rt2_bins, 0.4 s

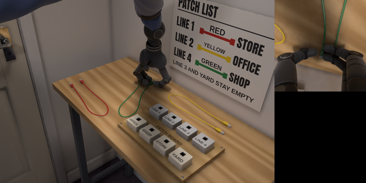R 754 -676 6, 18 2 -98, 28 96 7, 16, tips 0 -20 159, 15 19 161, -15 18 160. Base. Camera -202 -790 605, 82 15 -55, 19 -98 1

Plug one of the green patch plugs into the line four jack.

0 125 118 128 128 128 128 228 128 128 128 128 128 127 128 128 128 128 128 128
